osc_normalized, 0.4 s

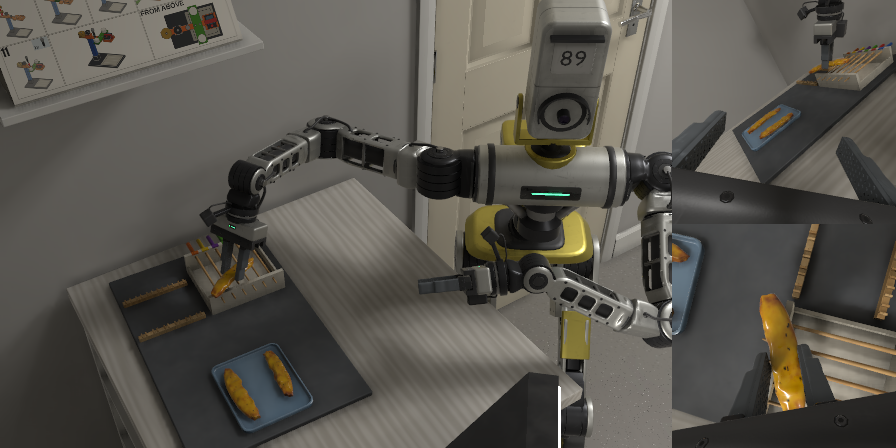R 218 -645 97, 33 -19 -93, -49 -87 0, 28. L 315 -245 166, 10 -99 -11, -77 -1 -64, 110. Base. Camera 1477 -255 1258, -77 -10 -63, -10 99 -4

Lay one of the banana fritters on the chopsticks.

[-0.368, -0.136, -0.012, 0.004, 0.006, -0.433, 0.52, 0.000, 0.000, 0.000, 0.000, 0.000, 0.000, -1.00, 0.000, 0.000, 0.000]
